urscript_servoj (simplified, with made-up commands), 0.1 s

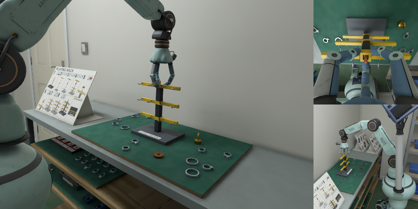R joints 6 24 84 1 63 113, 530 -51 239, 0 1 -100, -48 -88 -1, 24, tips 0 -20 145, 18 10 145, -17 9 145. Torso joints 271. Base. Camera -156 -604 356, 75 62 -23, 64 -76 4
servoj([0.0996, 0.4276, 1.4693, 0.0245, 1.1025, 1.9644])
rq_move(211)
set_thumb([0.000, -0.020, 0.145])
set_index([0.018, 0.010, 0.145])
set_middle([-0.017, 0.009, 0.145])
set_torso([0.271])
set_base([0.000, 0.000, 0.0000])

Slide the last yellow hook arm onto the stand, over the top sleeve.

servoj([0.0999, 0.4295, 1.4666, 0.0247, 1.1014, 1.9638])
rq_move(238)
set_thumb([0.000, 0.002, 0.133])
set_index([-0.009, -0.007, 0.125])
set_middle([0.009, -0.006, 0.126])
